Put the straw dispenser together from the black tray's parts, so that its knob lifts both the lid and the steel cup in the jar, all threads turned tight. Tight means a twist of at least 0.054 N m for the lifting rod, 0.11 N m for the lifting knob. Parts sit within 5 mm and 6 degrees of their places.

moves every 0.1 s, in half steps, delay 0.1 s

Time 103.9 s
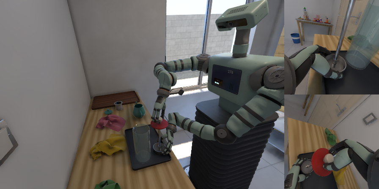C523 R513591384500600501446501416038t512514604i518565606m503564605e527548478 L513639385423558472466500594063t512497605i517422605m504421605e587604367

R502496499499384498500
R504496499499382498500
R502496499498382501500
R504496499498382501500
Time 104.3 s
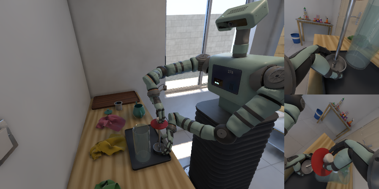C523 R513591385500600501531501405038t512514604i518565606m503564605e528554474 L513639385423558472466500594063t512497605i517422605m504421605e587604367

R506496500500394500500
R504496501501420502500
R504498501501448502500
hold
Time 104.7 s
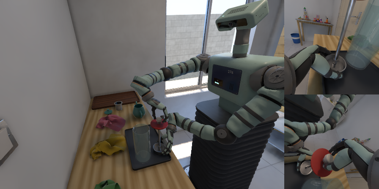C523 R513591385501600499588499453038t512514604i518565606m503564605e532551453 L513639385423558472466500594063t513497605i517422605m504421605e587604367

R503496503
hold
R503496503501500502500
hold
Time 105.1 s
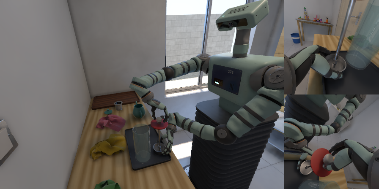C523 R513591385500600499592499461038t512514604i518565606m503564605e534550449 L513639385423558472466500594063t513497605i517422605m504421605e587604367

hold
Rt500506500i500494500m500495500
R502498501
Rt500506500i500494500
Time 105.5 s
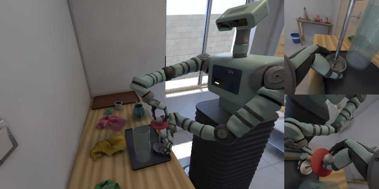C523 R513591385500600499592500462033t512516604i518562606m503562605e534550449 L513639385423558472466500594063t513497605i517422605m504421605e587604367

Rt500505500i500493500m500495500
Rt500504500i500494500m500495500
Rt500499500i500498499
Rt500501500i500497499m501500500
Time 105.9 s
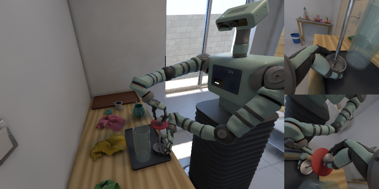C523 R513591385500600499592500462024t512519605i518556606m503556605e534550449 L513639385423558472466500594063t513497605i517422605m503421605e588604367

Rt501508498i499494498m501499499
Rt501515496i499490498m500498499
Rt502519495i499488497m500495499
R502496501500512500500
R502496501500536500500m500495498
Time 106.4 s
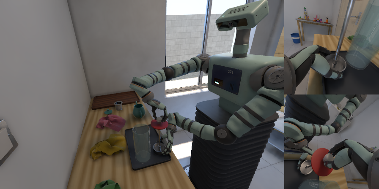C523 R513591385500600499592500460022t512521604i518555606m503556605e534550449 L513639385423558472466500594063t513497605i517422605m503421605e587604367

R502496501500566500500
R502496501500596500500
R502496501500612500500
R504496499498618501500
